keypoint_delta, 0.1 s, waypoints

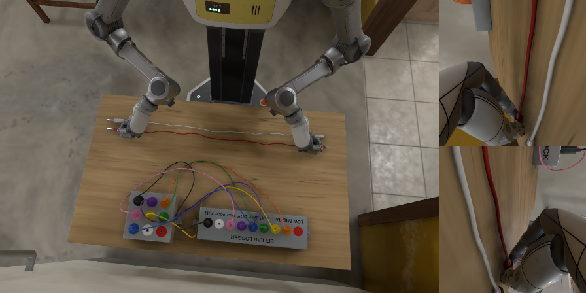R -363 1031 404, -82 57 6, -7 0 -100, 1, tips 16 38 134, 17 63 136, 7 47 73, -11 44 65. L 348 1032 338, 82 57 -8, 10 0 100, 0, tips 17 -39 134, 17 -61 136, 7 -48 75, -11 -43 67. Base. Camera 1045, -1 95 31, 100 1 0

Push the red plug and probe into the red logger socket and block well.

R509420473529536494529535503t501509498i501492497m500501496r500502497 L493422480466538504466538504t501491498i502510497m500499494r500499495 B500500500
